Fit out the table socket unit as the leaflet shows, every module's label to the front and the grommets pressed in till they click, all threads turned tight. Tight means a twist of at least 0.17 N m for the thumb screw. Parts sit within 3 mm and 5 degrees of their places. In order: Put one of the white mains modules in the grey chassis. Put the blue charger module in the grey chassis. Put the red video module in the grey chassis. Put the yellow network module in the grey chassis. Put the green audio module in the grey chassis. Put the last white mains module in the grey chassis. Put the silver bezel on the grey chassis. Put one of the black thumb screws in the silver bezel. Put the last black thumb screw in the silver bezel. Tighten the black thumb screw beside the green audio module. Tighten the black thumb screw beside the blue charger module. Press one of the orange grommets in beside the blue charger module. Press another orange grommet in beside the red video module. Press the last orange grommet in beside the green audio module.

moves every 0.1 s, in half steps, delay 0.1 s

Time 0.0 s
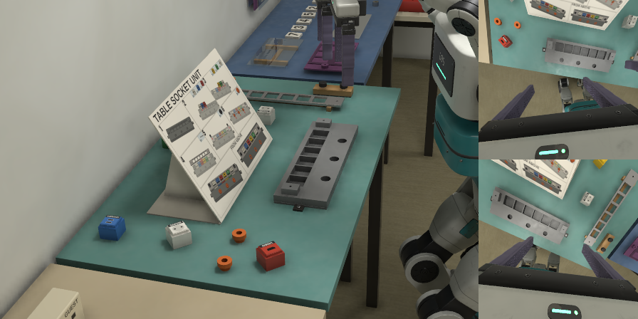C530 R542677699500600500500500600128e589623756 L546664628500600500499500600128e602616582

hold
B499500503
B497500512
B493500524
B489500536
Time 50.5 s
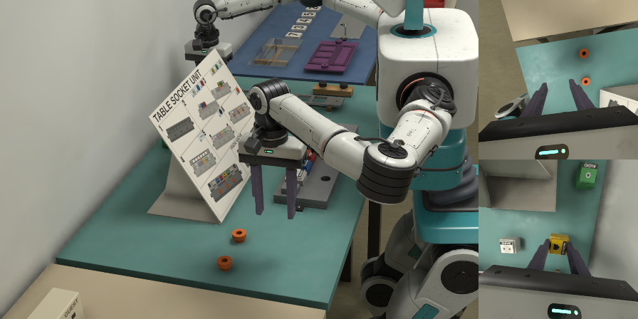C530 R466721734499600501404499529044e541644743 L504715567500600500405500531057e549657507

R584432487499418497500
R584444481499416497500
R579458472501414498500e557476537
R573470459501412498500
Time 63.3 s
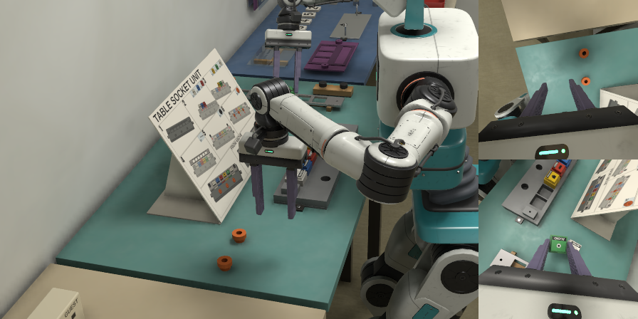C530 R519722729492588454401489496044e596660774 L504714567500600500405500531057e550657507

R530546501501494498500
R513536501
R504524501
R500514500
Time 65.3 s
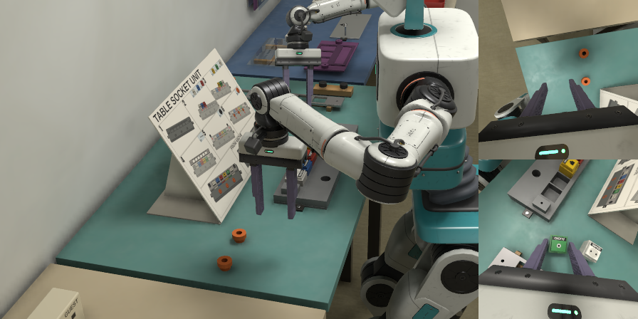C530 R525735730495589454401490491063e601664774 L504715567500600500405500531057e550657507

hold
hold
hold
R500492500
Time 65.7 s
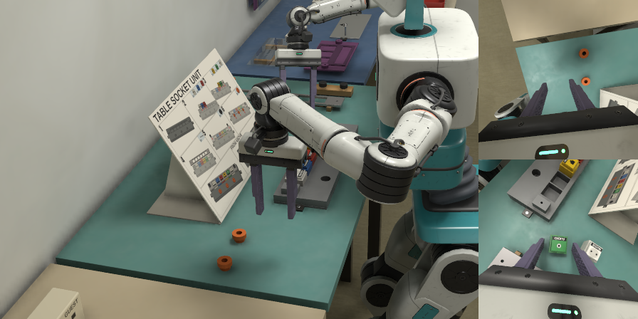C530 R525735730495589454401490491072e601665774 L504715567500600500405500531057e550657507

R500482500500494500500
R500476500508472501500
R500474500516446502500
R498476499522426504500
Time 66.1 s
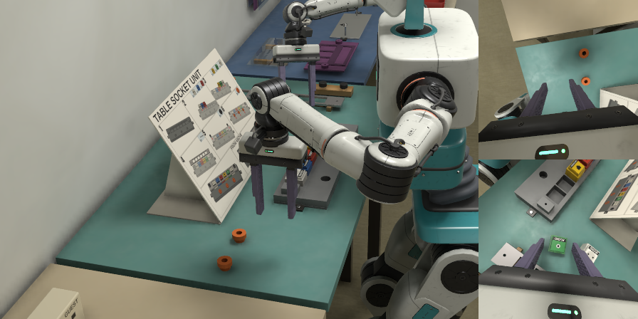C530 R525731730501590457403490477072e599663774 L504714567500600500405500531057e550657507

R501482498525412507500
R502488501525408512500
R502492501523408517500
R500494500520410520500
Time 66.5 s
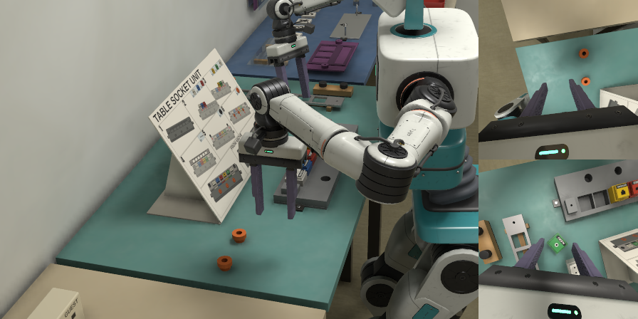C530 R525728730515598485446495416072e583655772 L504715566500600500405500531057e549657507

R500496500515414523500
R500498500509426521500
R500498500506440517500
R500500500504460512500
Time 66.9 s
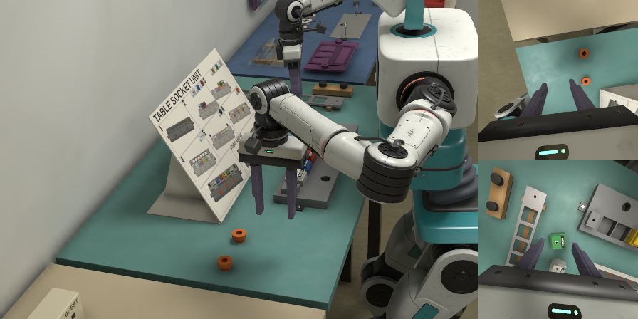C530 R525727730505600499496499400072e583655772 L504715567500600500405500531057e549657507

R500500500502476507500
R500500500499488502500
hold
hold
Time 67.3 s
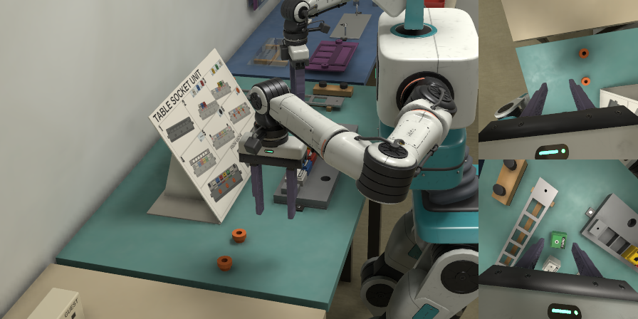C530 R525727730500600500513500401072e586656773 L504715567500600500405500531057e549657507

R500510500500498500500
R500522500
R500536500499496502500
R500544500499496502500e500504500
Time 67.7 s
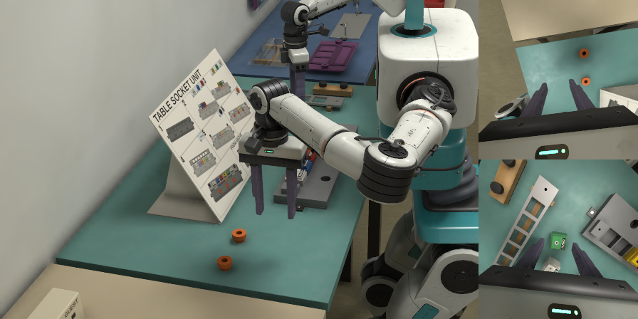C530 R525730730500600500514500401072e586657773 L504715567500600500405500531057e550657507

R500536500
R500522500500500500460
R500512500500500500460
R500504500500500500460
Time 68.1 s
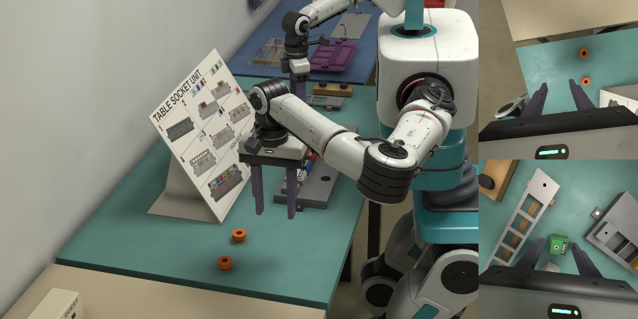C530 R525737730500600500516500401072e585658773 L504715567500600500405500531057e550657507

R500500500500500500460
R500498500500500500460
R500498500500500500490
R500500500500500500490
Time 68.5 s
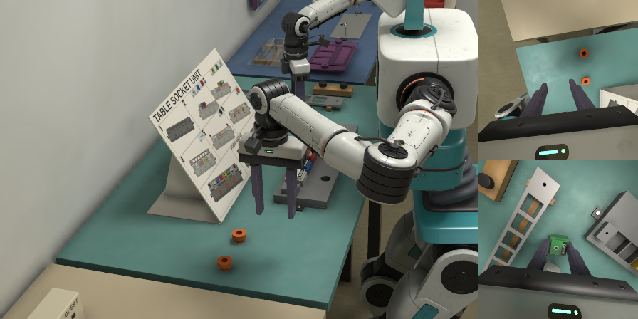C530 R525737730500600500516500401044e585658773 L504715567500600500405500531057e549657507

R500500500500500500490
hold
hold
hold
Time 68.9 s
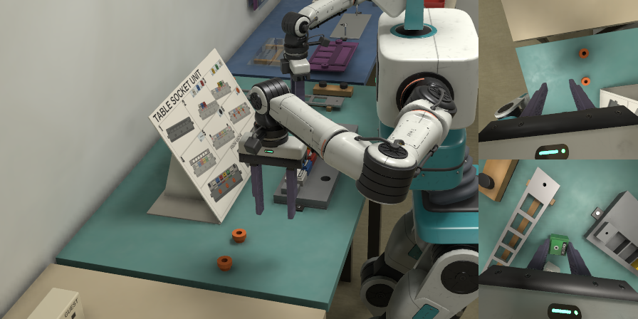C530 R525737730500600500516500401044e585658773 L504715567500600500405500531057e549657507

hold
R500486500
R500470500
R501446492500494500500
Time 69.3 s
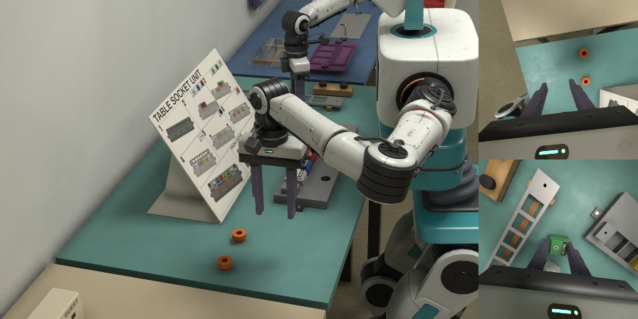C530 R525735730500600500516500401044e585658773 L504715567500600500405500531057e549657507

R503428480500486500500
R508426450500468500500
R515436420501448498500
R521458399501434498500e443452476
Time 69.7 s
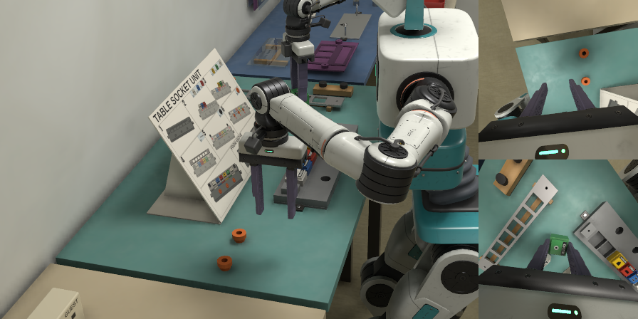C530 R526720722500600500533500406044e584654772 L504714567500600500405500531057e549657507

R521480388498426499500e433454468
R522498384498424499500e421462459
R522510386498426499500e415468448
R519520400498434499500
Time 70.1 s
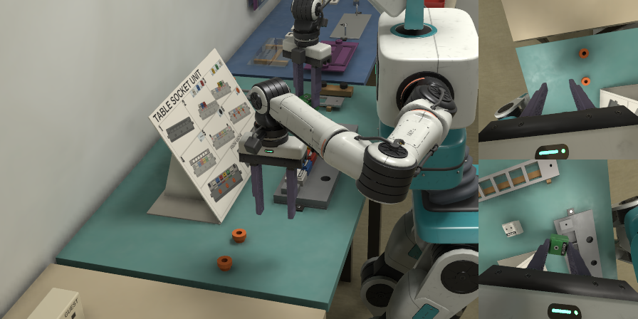C530 R531717698500600501578501437044e569644765 L504714567500600500405500531057e549657507

R514530418498446499500
R510538446496466499500
R504540472496484499500
R502534490497494501500
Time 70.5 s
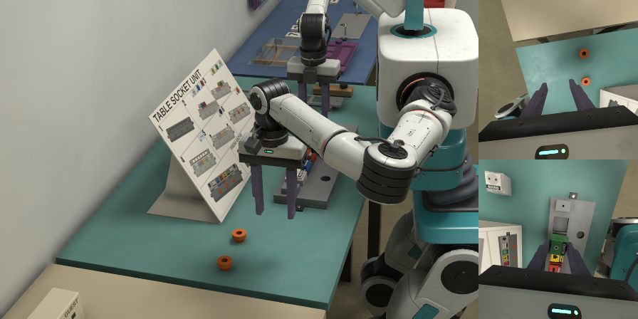C530 R533724682501600500595499468044e552643754 L504715566500600500405500531057e549657507

R501526498
R500518500
R500512500
R500506500
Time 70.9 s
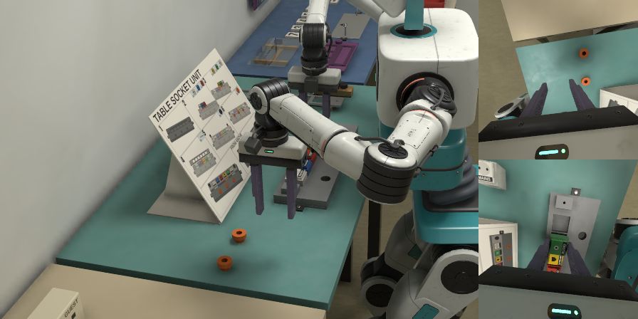C530 R533729682500600500595500469044e551645753 L504715567500600500405500531057e549657507

hold
R500502500
hold
hold
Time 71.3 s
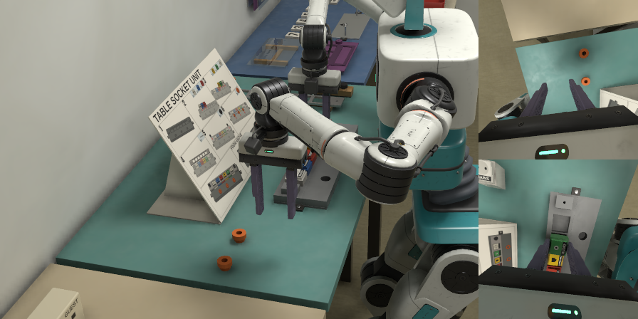C530 R533729682500600500595500469044e551645753 L504715567500600500405500531057e549657507

hold
R499502502
R499506502500498500500
R500508500
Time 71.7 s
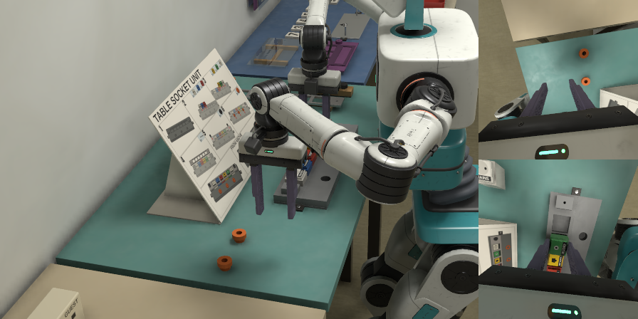C530 R533730682500600500595500469044e551645753 L504715567500600500405500531057e549657507

R500508500500498500500
R500510500
R500510500
R500508500
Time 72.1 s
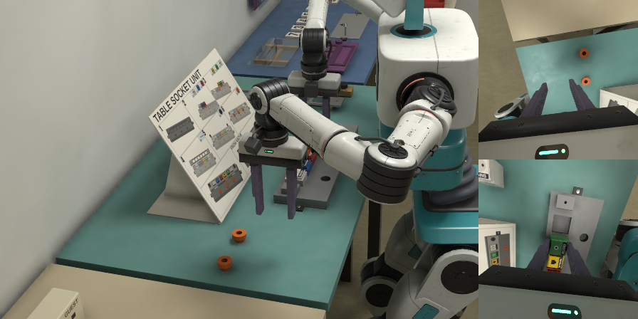C530 R533732682500600500595500470044e550647753 L504715567500600500405500531057e549657507

R500508500
R500510500
R500510500
R500510500e497498497
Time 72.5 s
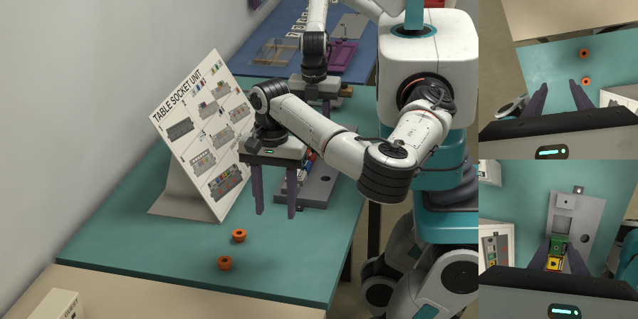C530 R533734682500600500595500470044e549648753 L504715567500600500405500531057e549657507

R500510500
R500506500500500500513
hold
hold
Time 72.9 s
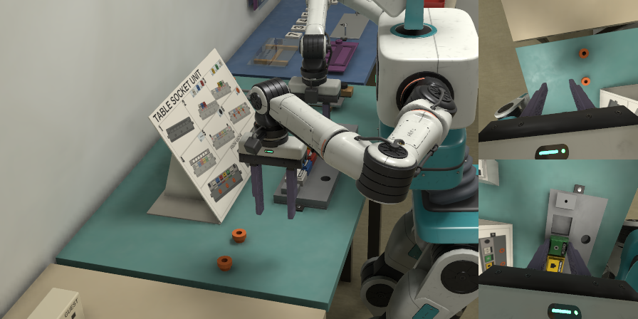C530 R533736682500600500595500470044e549648753 L504715567500600500405500531057e549657507

R500500500
hold
hold
hold
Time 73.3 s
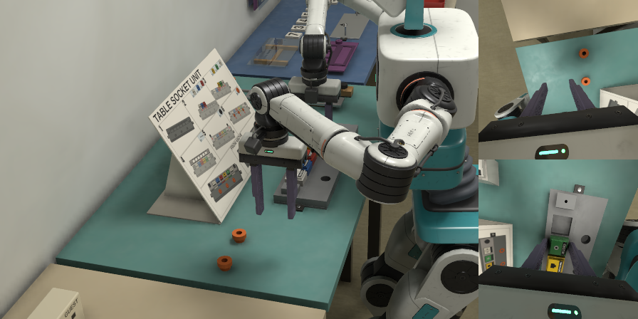C530 R533736682500600500595500470057e549648753 L504715567500600500405500531057e550657507

hold
R500484500
R497466503500502500500
R487446518500518500500
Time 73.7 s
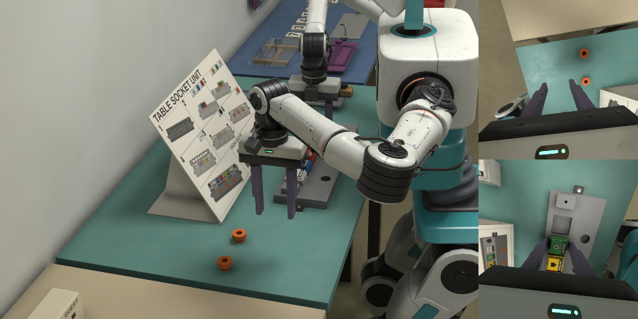C530 R533733682500600500595500470057e549647753 L504715567500600500405500531057e550657507

R472434539500538500505
R454448564500564500500
R440472584500584500508e553500535
R434490595500592500500e548506531
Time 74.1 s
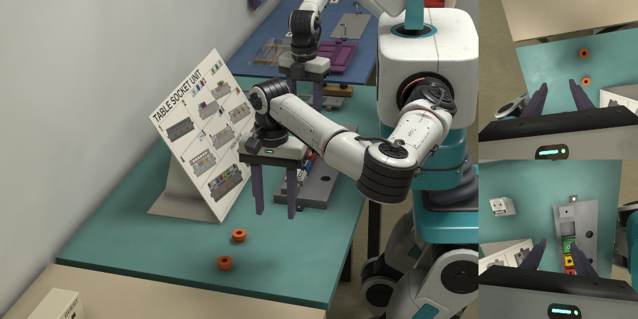C530 R526722693500600500578500438065e558644759 L504715566500600500405500531057e550657507

R433496597500594500504e535512522
R431500596503594499500e520510514
R432504594503592499500e512508509
R439506586502584501500e507506505
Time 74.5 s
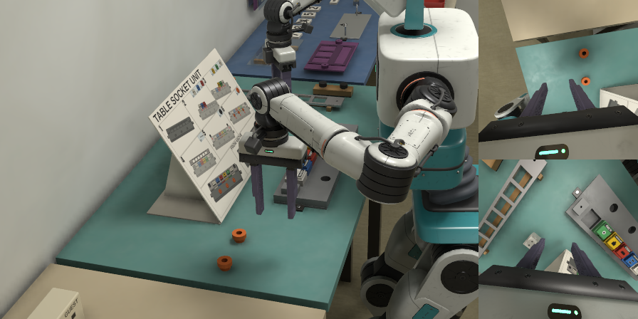C530 R511721714501600499519499402069e566646764 L504714567500600500405500531057e550657507

R448510574502572501503
R460518553502552501500
R475526531502532501500
R488522515
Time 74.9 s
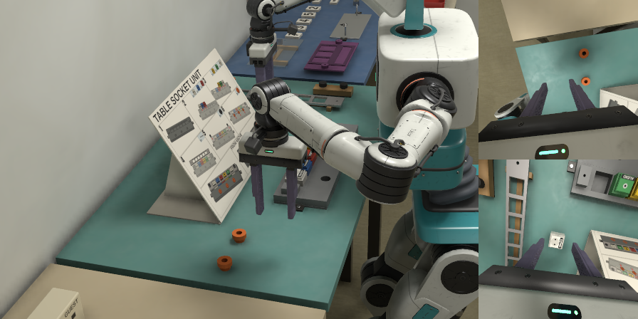C530 R502724728501600499471499404072e567648765 L504715567500600500405500531057e550657507

R496514505501502503500
R500508500
hold
hold
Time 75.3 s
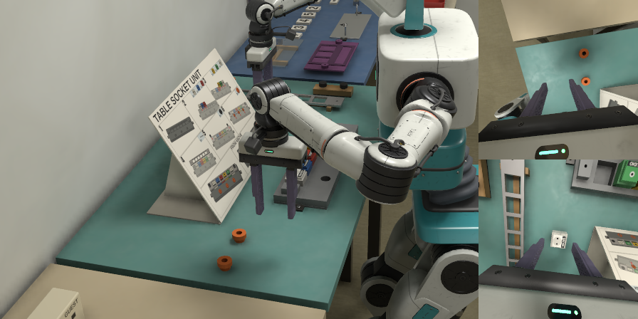C530 R501727729500600499468500405072e566649765 L504715567500600500405500531057e550657507

hold
R501510498
R501522498
R503536499
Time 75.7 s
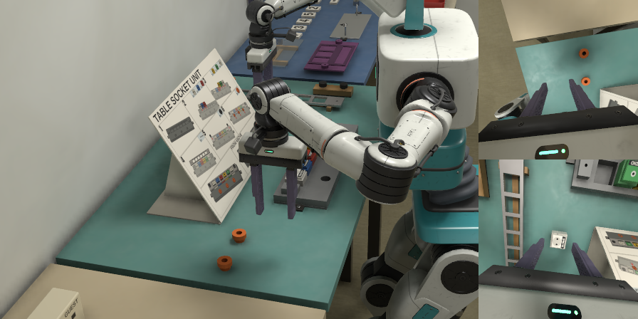C530 R501728729500600500468500405072e566649765 L504715567500600500405500531057e549657507

R503544499
R500538500
R498524499500500500460
R500510500502500501460
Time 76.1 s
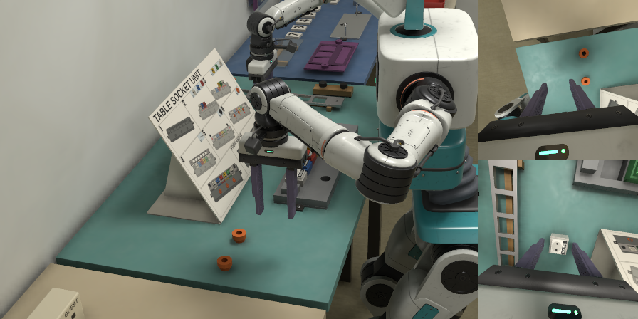C530 R501736729500600500468500405072e565652765 L504715567500600500405500531057e549657507

R500502500502500501460
R500500500500500500500
hold
R500500500500500500460
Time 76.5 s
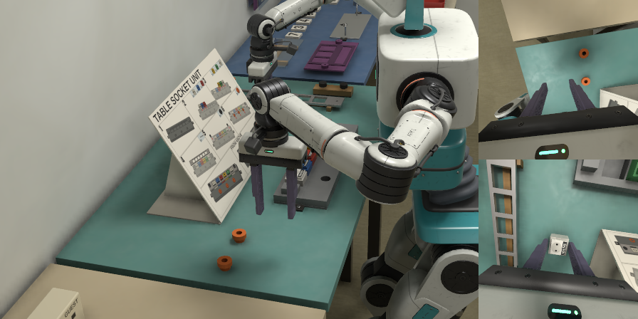C530 R501737729500600500468500405044e565653765 L504715567500600500405500531057e549657507

R500500500500500500490
R500500500500500500490
R500500500500500500490
hold
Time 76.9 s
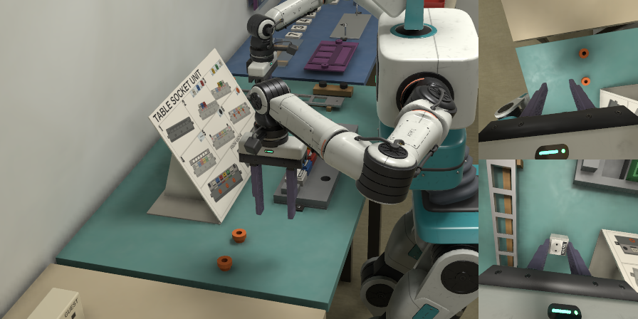C530 R501737729500600500468500405044e565653765 L504715567500600500405500531057e549657507

hold
hold
hold
hold
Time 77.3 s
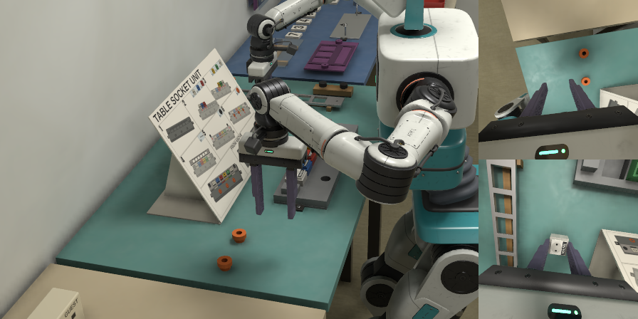C530 R501737729500600500468500405044e565653765 L504715567500600500405500531057e549657507

R500486500
R501470498
R507446494500494500500e509476499
R513428488500482500500
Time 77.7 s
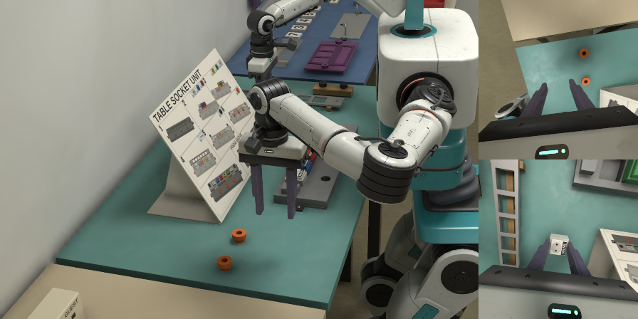C530 R501731728500600500470500405044e566650765 L504715567500600500405500531057e549657507

R533426470500458500500
R553436450501436498500
R563458441501424498500
R567478438499418497500
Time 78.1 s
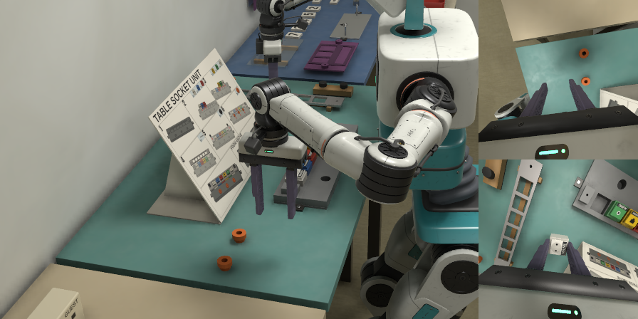C530 R510718721499600501505501400044e569647766 L504715567500600500405500531057e549657507

R567494436499416497500e504492500
R567500436498416499500e500490496
R565504435498418499500e493494495
R564510439499420497500e486496492
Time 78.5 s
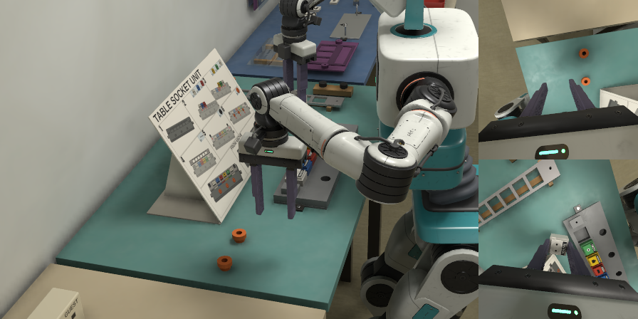C530 R524716707499600500563501423044e571645766 L504714566500600500405500531057e549657507

R559520445501428498500e478498490
R550530453498438499500e478502490
R534536468498460499500
R517538483498480499500
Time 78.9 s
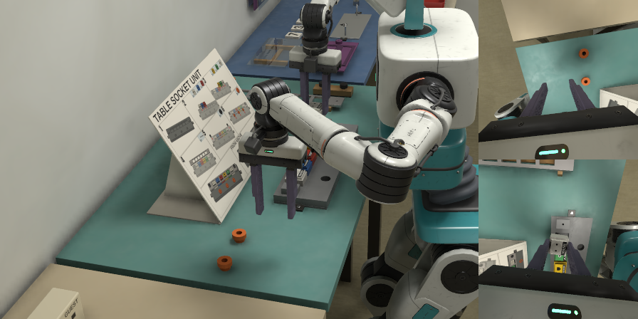C530 R536721695499600500593501464044e566644764 L504714566500600500405500531057e549657507

R505532493498492499500
R503524499
R500516500
R499512502
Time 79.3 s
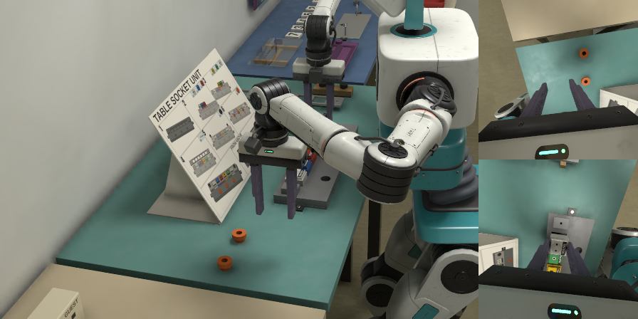C530 R537728694500600500595500469044e564647763 L504715567500600500405500531057e549657507

hold
R500502500
hold
hold
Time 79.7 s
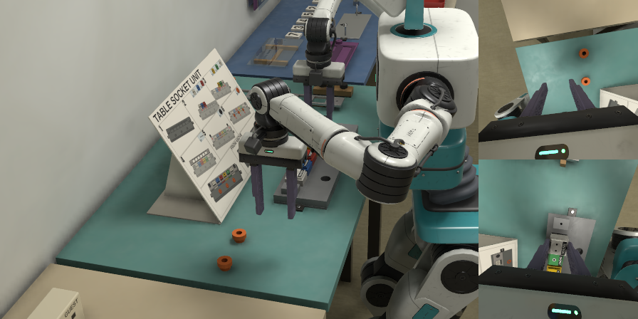C530 R537729694500600500595500469044e564648763 L504715567500600500405500531057e550657507

hold
R500504500
R498508499
R500510500
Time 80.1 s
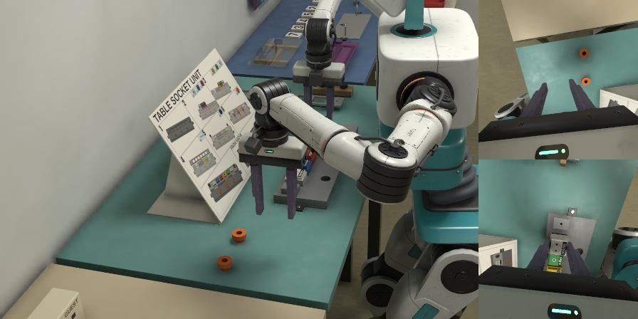C530 R537730694500600500595500469044e563648763 L504715567500600500405500531057e550657507

R500510500
R500510500
R500510500
R500510500
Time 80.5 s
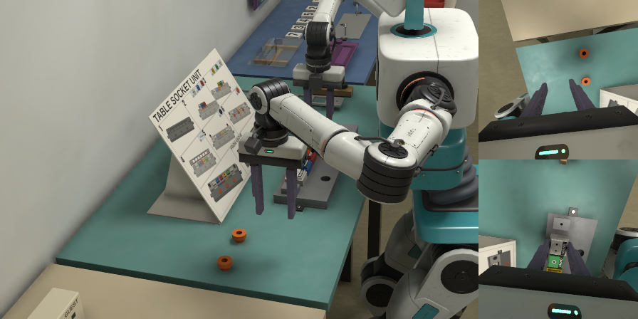C530 R537732694500600500595500469044e563649763 L504715567500600500405500531057e550657507

R500510500
R500510500
R500510500
R500510500
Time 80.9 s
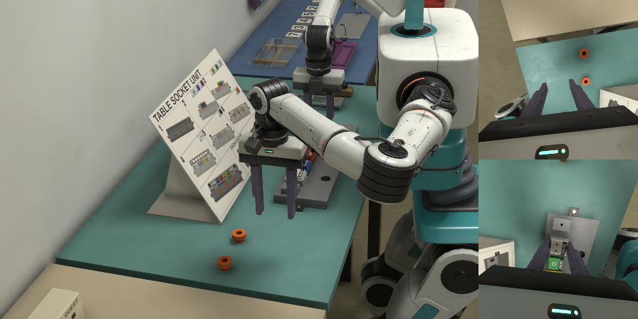C530 R537734694500600500595500469044e562650763 L504715567500600500405500531057e550657507

R500508500500500500513
R500504500
R500502500
hold
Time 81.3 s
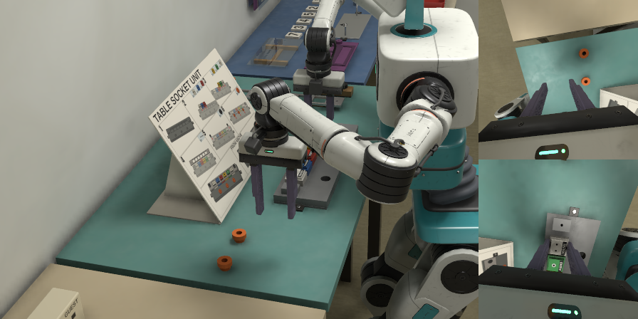C530 R537736694500600500595500469044e562651763 L504715567500600500405500531057e550657507

hold
hold
hold
hold
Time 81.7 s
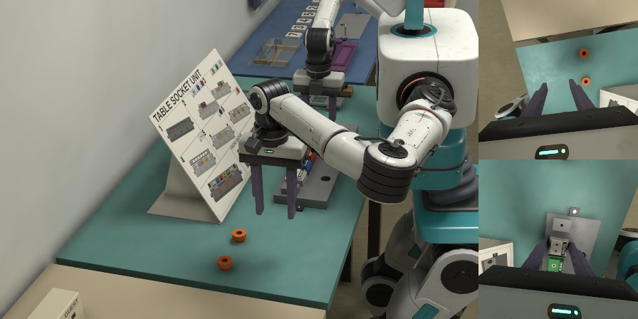C530 R537736694500600500595500469057e562651763 L504715567500600500405500531057e550657507

R500484500
R499468502500498500503
R494448517500488500500
R485436539500474500507
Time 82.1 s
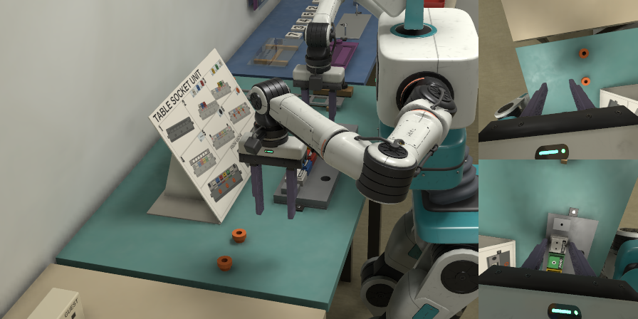C530 R537731694500600500596500471057e563650763 L504715566500600500405500531057e550657507

R472446573500452500500e568502530
R462468601502432501505e575518533
R457488614502424501500e570530529
R455498618503422499504
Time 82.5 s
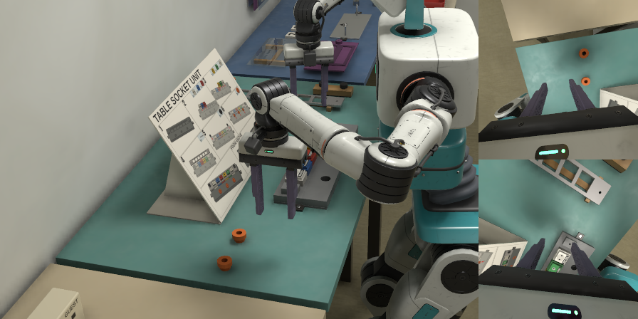C530 R531721712499600499599501510069e577651769 L504714567500600500405500531057e550657507

R455500620503420499500
R455502620502420501505
R455504620502420501500
R458506617504422501503
